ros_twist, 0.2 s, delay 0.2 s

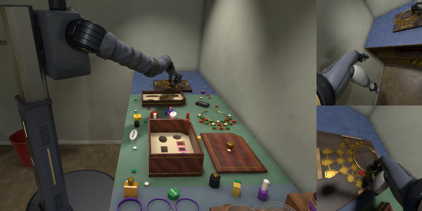R 736 -61 811, 5 -1 -100, 100 7 5, 2, tips 18 34 106, 19 57 108, 7 45 62, -10 43 56, -22 42 51. L 397 414 1063, 0 0 -100, -100 0 0, 96, tips 15 12 123, 21 -106 124, 4 -106 125, -13 -107 122, -28 -104 102. Base. Camera -351 -1050 1290, 64 67 -39, 73 -68 2

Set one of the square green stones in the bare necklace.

right_twist: {linear: {x: -0.002, y: 0.002, z: -0.009}, angular: {x: 0.00, y: 0.00, z: 0.00}}
right_gripper: {position: 0.000}
right_thumb: {thumb_x: 0.000, thumb_y: 0.000, thumb_z: 0.000}
right_index: {index_x: 0.000, index_y: 0.000, index_z: 0.000}
right_middle: {middle_x: 0.000, middle_y: 0.000, middle_z: 0.000}
right_ring: {ring_x: 0.000, ring_y: 0.000, ring_z: 0.000}
right_little: {little_x: 0.000, little_y: 0.000, little_z: 0.000}
left_twist: {linear: {x: 0.000, y: 0.000, z: 0.000}, angular: {x: 0.00, y: 0.00, z: 0.00}}
left_gripper: {position: 0.096}
left_thumb: {thumb_x: 0.000, thumb_y: 0.000, thumb_z: 0.000}
left_index: {index_x: 0.000, index_y: 0.000, index_z: 0.000}
left_middle: {middle_x: 0.000, middle_y: 0.000, middle_z: 0.000}
left_ring: {ring_x: 0.000, ring_y: 0.000, ring_z: 0.000}
left_little: {little_x: 0.000, little_y: 0.000, little_z: 0.000}
cmd_vel: {linear: {x: 0.000, y: 0.000}, angular: {z: 0.00}}
